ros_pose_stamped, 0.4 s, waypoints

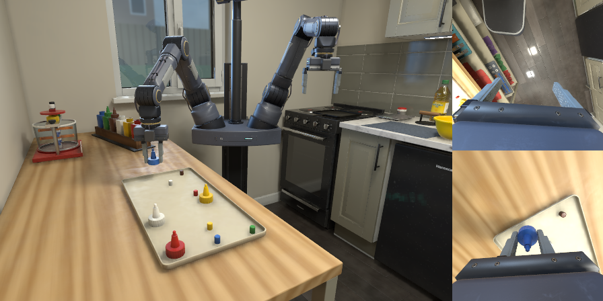R 584 -310 76, 0 0 -100, -9 100 0, 40. L 431 309 305, 0 0 -100, 0 100 0, 110. Base. Camera 1513 -47 395, -96 0 -29, 0 100 0
right_pose: {position: {x: 0.5837, y: -0.3097, z: 0.0763}, orientation: {x: -0.043, y: 0.999, z: 0.001, w: 0.002}}
right_gripper: {position: 0.0399}
left_pose: {position: {x: 0.4310, y: 0.3091, z: 0.3049}, orientation: {x: 0.000, y: -1.000, z: 0.000, w: 0.001}}
left_gripper: {position: 0.1100}
base: {forward: 0.0000, left: 0.0000, turn_left: 0.000}

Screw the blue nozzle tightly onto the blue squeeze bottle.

right_pose: {position: {x: 0.4996, y: -0.4402, z: 0.1047}, orientation: {x: -0.128, y: 0.992, z: 0.000, w: -0.001}}
right_gripper: {position: 0.0310}
left_pose: {position: {x: 0.4309, y: 0.3087, z: 0.3051}, orientation: {x: 0.000, y: -1.000, z: 0.000, w: 0.001}}
